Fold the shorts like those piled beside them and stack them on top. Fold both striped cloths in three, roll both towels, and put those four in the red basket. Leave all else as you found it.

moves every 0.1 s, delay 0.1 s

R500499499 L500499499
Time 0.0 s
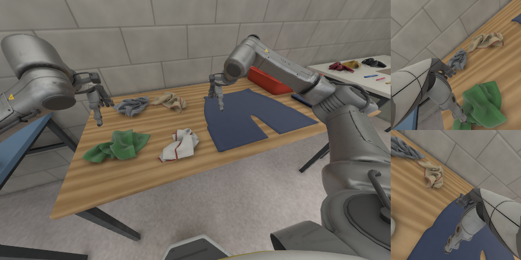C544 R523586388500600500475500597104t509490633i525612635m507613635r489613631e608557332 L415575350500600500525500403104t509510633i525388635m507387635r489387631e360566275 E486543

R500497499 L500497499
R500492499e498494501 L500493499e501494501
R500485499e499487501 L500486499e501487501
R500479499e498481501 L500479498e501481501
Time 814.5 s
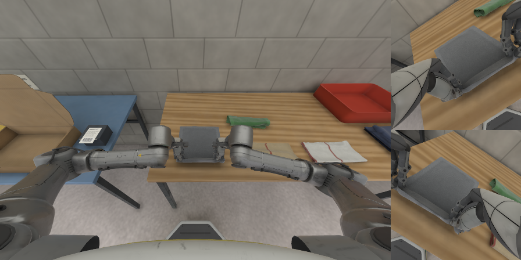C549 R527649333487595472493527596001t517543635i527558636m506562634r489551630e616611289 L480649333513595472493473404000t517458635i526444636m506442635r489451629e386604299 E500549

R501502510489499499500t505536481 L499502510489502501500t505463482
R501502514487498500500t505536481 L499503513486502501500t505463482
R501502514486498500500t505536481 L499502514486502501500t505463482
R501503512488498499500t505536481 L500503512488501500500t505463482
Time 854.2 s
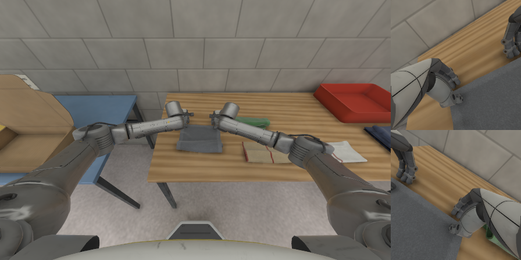C549 R529659398486599496496504600022t515531634i525570635m507569635r489569632e599603310 L484659401514599496496496400022t515469634i525430635m507431635r489430631e409596319 E500549

Rt501503500i500495500m500495500r500494500 L499502499t501496500i500505500m500504500r500504500
Rt500503500i500495500m500495500r500494500 Lm500504500r500504500
Rt501504500i500495500m500496500r500494500 Lt501496500i500505500m500504500r500504500
Ri500495500m500496500r500494500 Lt501495500i500505500m500504500r500504500
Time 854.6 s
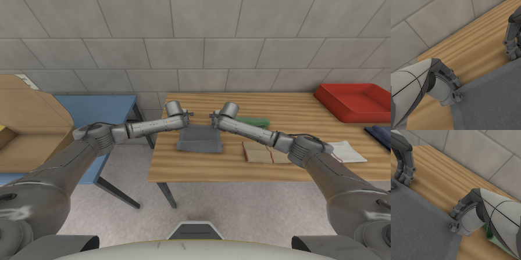C549 R529659398486599496497504600013t516534634i525564635m507563635r489562632e599602310 L484659401514599496496496400014t516466634i525435635m507436635r489435631e409596319 E500549

Rt501504500i500495500m500496500r500494500 L500502500i500505500m500504500r500504500
R500501500501500500500t501505500i500494500m500495500r500494499 L500502500501500500500t501494500i500505500m500505500r500504500
Rt501506500i500494500m500495500r500494499 Lt500499500i500505500m500505500r500504500
Rt501507500i500493499m500495500 Li500506500m500505500r500505500
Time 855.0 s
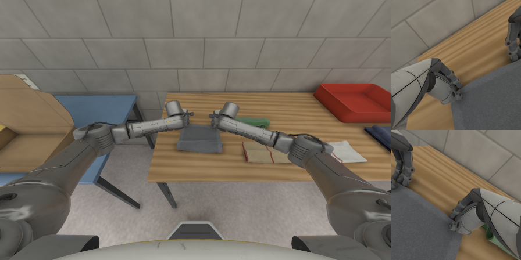C549 R529659399486599496497503600007t516535635i525559636m507559635r489554631e599602310 L484659402514599496496497400007t516464635i525441636m507441635r489440631e410596319 E500549

Rt501508499i500493498m499494499r500498500 Lt500500499i500506499m500505500r500505500
Rt502509499m499494499 Li500506499m500506500r500505500
Rt501506499i500499500m500496499 Lt501490498i499504499m499502499r500505500
Rt502517495i498495498m500495498 Lt503477493i497509496m499504497
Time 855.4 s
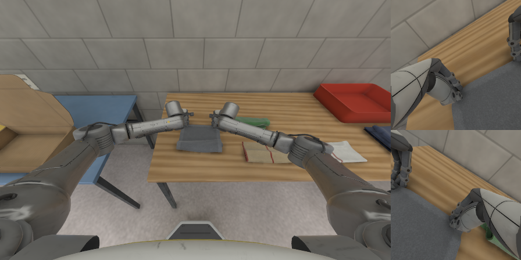C549 R529659399486599497496503600000t517539635i525552635m506556636r489551631e599602310 L484659402514599496496497400001t516465634i525448635m507447636r489446631e410596319 E500549

Rt504530487i496487494m499491495 Lt504466486i495515493m499507495
Rt505538481i495482491m499488494 Lt504467484i496516492m499509495
R499501499t504535482 Lt503470485
Rt504532483m499493496 Lt503473486i493519491
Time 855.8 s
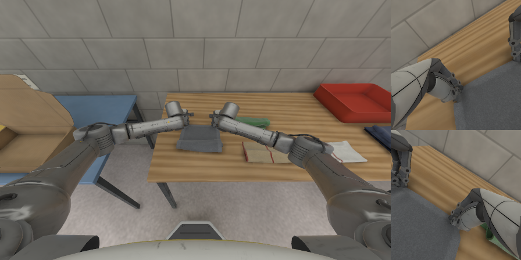C549 R529659398486599496497503600000t518547633i526553635m507550633r489551631e599602310 L484660402514599496496497400000t518452632i526447635m505451633r489448631e409596318 E500549

Rt504530484i494479490 Lt503473486
Rt504530484m499495497 Lt503473486i494521490
Rt503530484 Lt503473486
Rt504530484 L499499499t503473486m501505498
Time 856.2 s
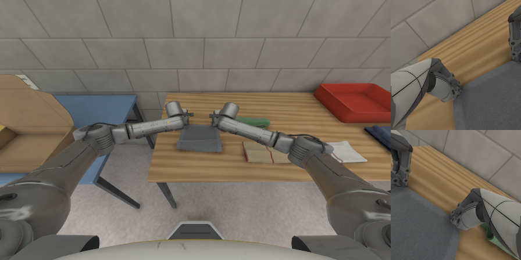C549 R529659398486599496497503600000t518548633i525554636m506547632r489551631e599603310 L484660401514599496496497400000t518452632i526447635m505452632r489449631e409596318 E500549

R500495496501500500500t504530484 L499495497501500500500t503473486
R500490494503500500500t504530484 L499490494503499500500t503472486
R500486493504501500500t504530484 L499486492504499500500t503472486i493521490m499504498
R500486493504501500500t504530484 L500486493503500500500t503472486
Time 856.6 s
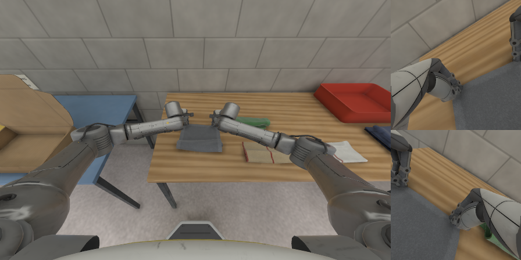C549 R529657397486599499497500600000t518548633i526554636m506546631r489551631e600603308 L484658400514599499497499400000t518452632i526447635m507454632r489449631e408596317 E500549

R500491495t504530484 L500491496502500500500t503472485
Rt503530484 L500496498t503471485
Rt503530484 Lt503471485
Rt503530484 Lt500491497i497507497m499495501r500496500
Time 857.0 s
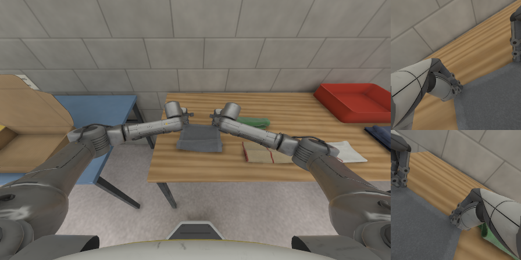C549 R529654396486599502498498600000t518549633i526554636m506546631r489551631e602603308 L484655399514599502497502400000t518452632i526447635m507454632r489449631e406596317 E500549

Rt503530484 Lt500492497i497506497
Rt503530484 Lt500495498i497505497m500495501
Rt503530484 Lt503488494i497511495m500498501
Rt503530484 Lt501497498i499507497m500497502
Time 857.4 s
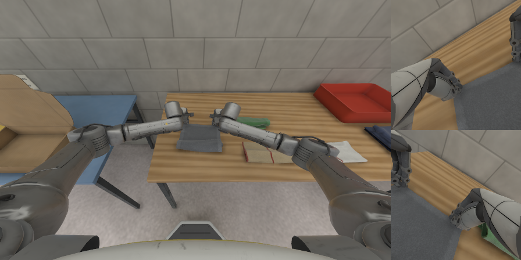C549 R529654396486599502497498600000t518549633i526554636m506546631r489551631e602603307 L484655399514599501497502400000t518451632i525443636m506451632r489445631e406596317 E500549

Rt503530484 Lt499504501i500503499m500495503
Rt503530484
Rt503530484 Lt499504501
Rt503530484
Rt503530484
Rt503530484 Lm499495502
Rt503530484 Lt499503500
Rt503530484 Lm500495502
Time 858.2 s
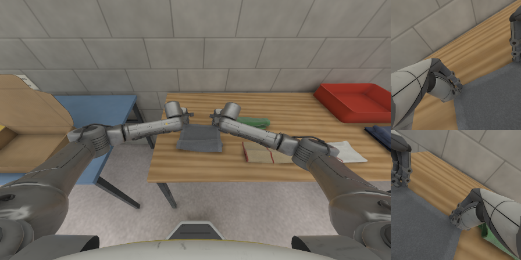C549 R529654396486599502497498600000t518549633i526554636m506546631r489551631e602603307 L484655399514599501497502400000t518453632i526443636m505449633r489445631e406596317 E500549

Rt503530484 Lm500497502
Rt503530484 Lm500499501
Rt503530484
Rt503530484 Lt501493498i499505499m500503499
Rt503530484 Lt504481492i497512495m500506497
Rt503530484 Lt505474487i496516492m500508495
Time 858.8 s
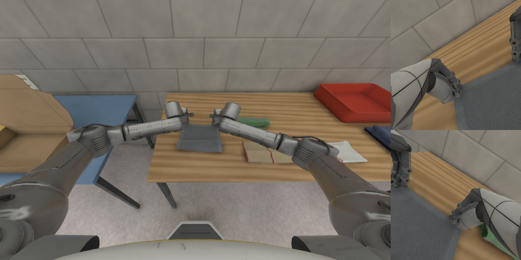C549 R529654396486599502497498600000t518549633i526554636m506546631r489551631e602603307 L484655399514599501497502400000t518455632i526445636m505446635r489445631e406596317 E500549

Rt503530484 Lt503484493i497511495m501504498
Rt503530484 Lt501495498i495504498m501500500
Rt503530484 Lt499506502i496499501m501496503
Rt503530484 Lt499508502i497499501
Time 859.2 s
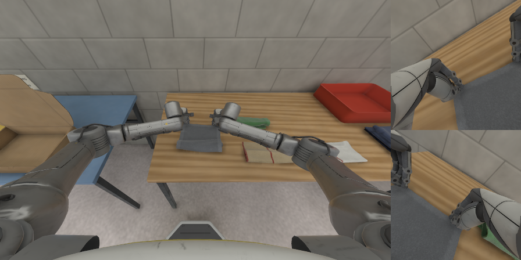C549 R529654396486599502497498600000t518549633i526554636m506546631r489551631e602603307 L484655399514599501497502400000t519449630i529445635m506450633r489445631e406596317 E500549

Rt503530484
Rt503530484 Lm500497501
Rt503530484
Rt503530484
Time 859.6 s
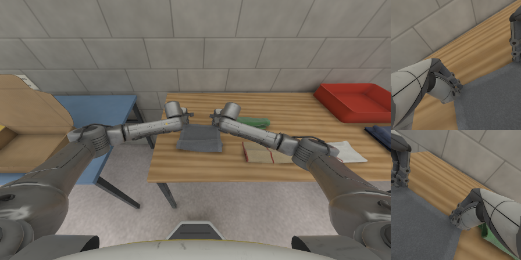C549 R529654396486599502497498600000t518549633i526554636m506546631r489551631e602603307 L484655399514599501497502400000t518454631i526443636m506448634r489445631e406596317 E500549

Rt503530484 Li500502499
Rt503530484 Lt500499500i500502499
Rt503530484 Lt503486495i498509496m500504498
Rt503530484
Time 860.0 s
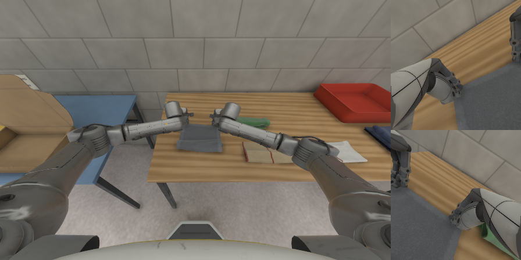C549 R529654396486599502497498600000t518549633i526554636m506546631r489551631e602603307 L484655399514599501497502400000t518456632i526445636m506447635r489445631e406596317 E500549

Rt503530484 Lt501496499i499503499m500501499
Rt503530484 Lt499504501i499500500m500499500
Rt503530484
Rt503530484
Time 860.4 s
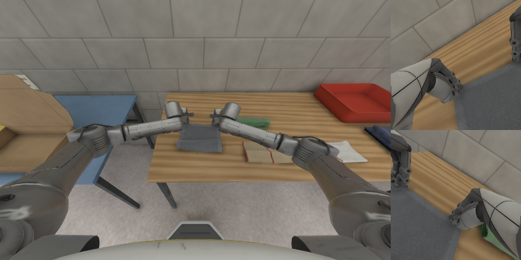C549 R529654396486599502497498600000t518549633i526554636m506546631r489551631e602603307 L484655399514599501497502400000t518454632i527444636m506447634r489445631e406596317 E500549

Rt503530484 Lt500501500
Rt503530484
Rt503530484
Rt503530484 Li500501500
Rt503530484 Lt501496499i499504499m500501500
Rt503530484 Lt503483494i497511496m500505498
Rt503530484 Lt505478491i497514494m500507497
